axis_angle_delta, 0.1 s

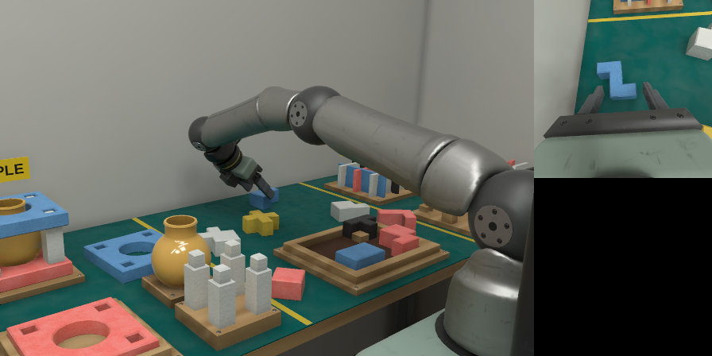R 775 -182 47, 4 -71 -71, -100 -6 0, 71. Base. Camera -258 638 440, 75 -61 -27, -63 -78 2

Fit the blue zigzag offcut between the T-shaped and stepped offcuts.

position: 0.0 0.0 -0.9; rotation: 0.42 -0.77 0.48 0.1
base: 0.0 0.0 0.0
